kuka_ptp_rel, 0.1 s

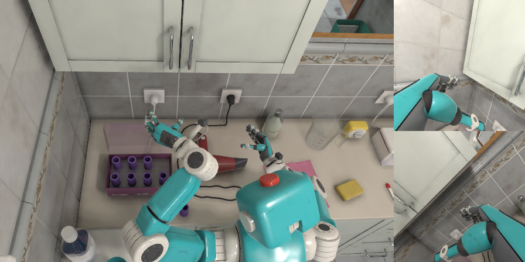R joints 58 19 -41 142 9 -83 142, 327 24 429, 42 90 13, 91 -42 -9, 63, tips 10 -8 81, 14 69 82, 3 70 83, -8 70 80, -19 69 68. L joints 17 129 43 110 -102 89 -52, 276 263 594, 92 -2 -40, -11 -97 -20, 63, tips 10 8 81, 14 -69 82, 3 -70 83, -8 -70 80, -19 -69 68. Torso joints 468. Camera -184 269 1232, 55 -10 -83, -6 -99 8

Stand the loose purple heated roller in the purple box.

R: PTP_REL {A1 0.03, A2 0.03, A3 0.22, A4 0.00, A5 0.29, A6 -0.06, A7 -0.15}
L: PTP_REL {A1 -0.06, A2 0.17, A3 0.00, A4 -0.16, A5 0.15, A6 -0.04, A7 -0.01}
